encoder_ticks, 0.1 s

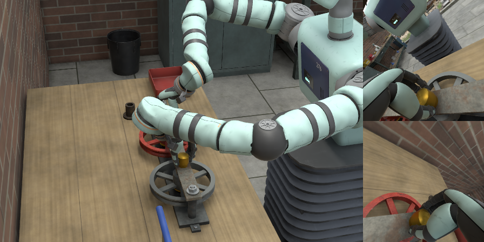R joints 107 42 -97 104 109 -115 172, 517 -108 113, 0 0 -100, 66 -75 0, 26, tips 15 20 105, 17 59 106, 3 58 105. L joints 87 39 -68 64 163 -123 -61, 517 112 113, 0 0 -100, 85 53 0, 25, tips 9 -21 104, 21 -58 105, 3 -58 106. Torso joints 216. Base. Camera 767 1246 970, -18 -83 -53, -98 21 0
3266,2523,950,3231,3290,745,4005,26,15,20,105,17,59,106,3,58,105,3034,2496,1277,2773,3905,650,1353,25,9,-21,104,21,-58,105,3,-58,106,216,0,0,2048

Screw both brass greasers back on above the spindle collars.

3229,2560,986,3282,3196,778,3887,27,14,19,105,18,60,106,3,59,105,3009,2534,1299,2827,3847,758,1407,26,10,-21,104,23,-59,105,3,-60,106,216,0,0,2048
